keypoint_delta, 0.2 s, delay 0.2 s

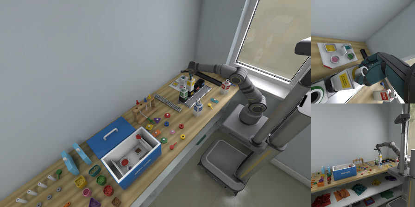R 255 849 1063, 3 100 0, 30 -1 95, 25, tips 12 21 104, 20 58 105, 5 60 106. Base. Camera 1059, -5 74 67, 100 6 0

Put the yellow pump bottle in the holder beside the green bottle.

R500515500504500515496500487t502517495i499492498m500492497
